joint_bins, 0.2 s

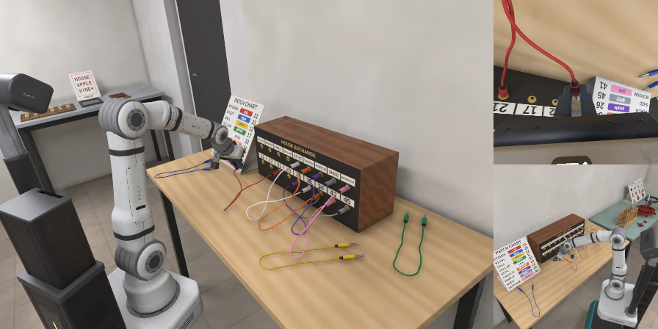R joints 5 4 118 12 25 -17, 585 -28 109, 56 3 -83, -6 100 0, 13. Torso joints 290. Base. Camera -424 -698 682, 77 48 -43, 48 -87 -11

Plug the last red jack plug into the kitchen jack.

120 126 120 80 137 201 0 128 128 128 128
